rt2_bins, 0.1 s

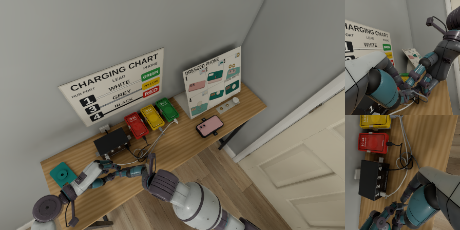R 705 30 121, 56 75 -34, 16 -51 -85, 12, tips 22 35 153, 23 81 155, 9 54 93. L 725 52 123, -8 -70 -71, -51 64 -58, 0, tips 22 -44 153, 24 -69 155, 8 -55 83. Base. Camera 476 12 926, 38 -35 -86, -56 -83 9

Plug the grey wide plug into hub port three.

0 128 129 127 128 128 128 229 128 128 128 128 128 128 128 128 128 128 128 128 128 128 128 255 128 128 128 128 128 128 128 128 128 128 128 128
